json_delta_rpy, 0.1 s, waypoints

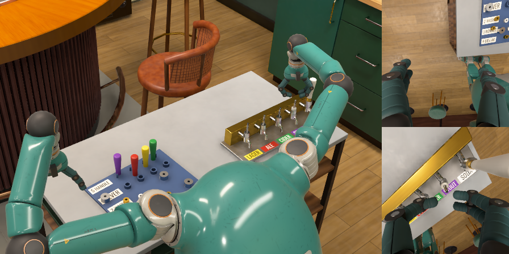R 510 -601 155, -6 -10 -99, -48 -87 12, 26, tips 0 -22 129, 12 21 130, -12 21 131. L 276 421 307, -1 -1 -100, 0 -100 1, 126, tips 0 75 145, 12 -74 147, -12 -74 147. Base. Camera -745 634 1335, 67 -41 -62, -50 -87 4

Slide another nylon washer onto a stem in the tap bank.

{"right": {"position": {"x": -9.1, "y": 35.1, "z": 28.3}, "rotation": {"roll": 0.2, "pitch": 0.0, "yaw": 0.0}, "thumb": {"thumb_x": 0.0, "thumb_y": -0.4, "thumb_z": 0.1}, "index": {"index_x": 0.0, "index_y": 0.4, "index_z": -0.1}, "middle": {"middle_x": 0.0, "middle_y": 0.6, "middle_z": -0.1}}, "left": {"position": {"x": 0.5, "y": 0.1, "z": 0.5}, "rotation": {"roll": 0.4, "pitch": -0.3, "yaw": 0.0}}, "base": {"forward": -0.2, "left": -0.1, "turn_left": 0.0}}
